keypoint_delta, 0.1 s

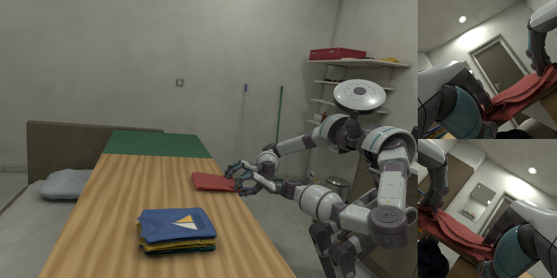R 179 544 1468, -75 60 -29, -54 -80 -25, 21, tips 21 36 153, 29 79 156, 6 77 155. L 212 544 1315, -80 60 -1, 60 80 -2, 20, tips 22 -37 153, 30 -78 155, 5 -78 155. Base. Camera 551, 3 22 97, 99 -11 0

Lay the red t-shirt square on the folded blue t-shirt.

R510509501480475496497492502t500505500i500491499m500493499 L510508503480478498495488498t500497500i500507499m500506499 B500500500
